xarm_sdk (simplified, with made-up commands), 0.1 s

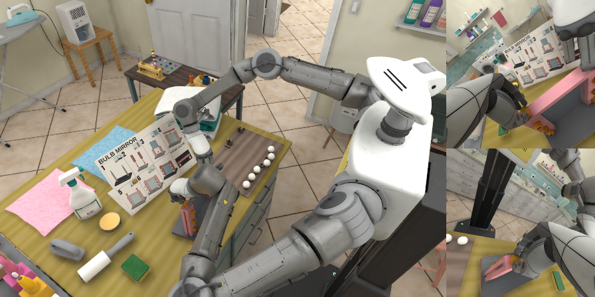R 600 52 243, 1 0 -100, -86 51 0, 15, tips 16 35 135, 26 66 135, 7 66 136, -11 44 71. L 566 235 243, 0 -1 -100, -100 -10 0, 14, tips 16 -35 134, 26 -66 136, 7 -66 135, -11 -43 71. Base. Camera 157 669 1120, 35 -60 -72, -87 -50 -1
right.set_servo_cartesian([599.5, 52.0, 242.9, -179.8, 0.2, -120.6])
right.set_gripper_position(123)
right.move_thumb(15.9, 34.7, 134.6)
right.move_index(25.6, 66.0, 135.4)
right.move_middle(6.6, 65.9, 135.7)
right.move_ring(-10.7, 43.7, 71.1)
left.set_servo_cartesian([566.1, 234.8, 243.4, 179.8, -0.3, -84.4])
left.set_gripper_position(114)
left.move_thumb(16.1, -35.5, 133.9)
left.move_index(26.0, -65.6, 135.8)
left.move_middle(6.7, -65.7, 135.5)
left.move_ring(-10.6, -43.5, 71.2)
base.move(0.0, 0.0, 0.0)

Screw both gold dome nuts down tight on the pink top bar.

right.set_servo_cartesian([598.4, 51.1, 240.0, -180.0, 0.1, -148.2])
right.set_gripper_position(115)
right.move_thumb(15.8, 35.4, 134.7)
right.move_index(25.4, 65.5, 135.4)
right.move_middle(6.6, 65.8, 135.7)
right.move_ring(-10.7, 43.7, 71.2)
left.set_servo_cartesian([566.0, 235.1, 239.3, 179.9, 0.0, -111.9])
left.set_gripper_position(109)
left.move_thumb(16.2, -35.5, 134.1)
left.move_index(26.0, -65.5, 135.8)
left.move_middle(6.7, -65.5, 135.4)
left.move_ring(-10.6, -43.2, 71.7)
base.move(0.0, -0.1, 0.0)
